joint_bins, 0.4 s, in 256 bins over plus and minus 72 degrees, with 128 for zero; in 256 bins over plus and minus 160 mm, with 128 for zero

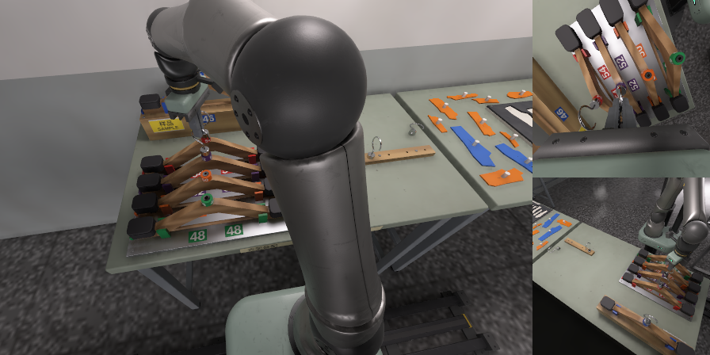R joints -39 18 -15 90 5 73 137, 488 231 229, 0 0 -100, -92 40 0, 4. Torso joints 422. Base. Camera 7 138 626, 61 -10 -79, -16 -99 0

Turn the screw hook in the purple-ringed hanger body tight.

123 128 122 128 130 128 169 59 128 128 128 128
